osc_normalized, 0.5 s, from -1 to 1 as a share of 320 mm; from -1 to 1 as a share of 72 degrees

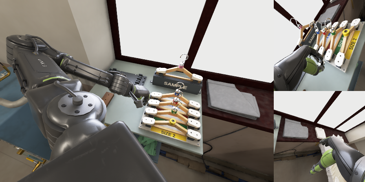R 579 -113 399, 0 0 -100, 100 0 0, 96, tips 15 -12 123, 21 106 124, 4 106 125, -13 107 122, -28 104 102. L 306 354 133, 0 2 -100, -100 -3 0, 18, tips 15 -29 125, 24 -62 126, 6 -61 125, -10 -43 56, -22 -42 51. Base. Head 54 48. Camera 69 66 645, 39 54 -74, 81 -59 0

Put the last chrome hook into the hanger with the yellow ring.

[0.001, 0.000, 0.000, 0.000, 0.000, 0.000, -1.00, 0.000, 0.000, 0.000, 0.000, 0.000, 0.000, 0.000, 0.000, 0.000, 0.000, 0.000, 0.000, 0.000, 0.000, 0.000, 0.162, -0.360, 0.054, 0.000, -0.002, -0.695, 0.96, 0.000, 0.000, 0.000, 0.000, 0.000, 0.000, 0.000, 0.000, 0.000, 0.000, 0.000, 0.000, 0.000, 0.000, 0.000, 0.000, 0.000, 0.000, 0.000, 0.000]
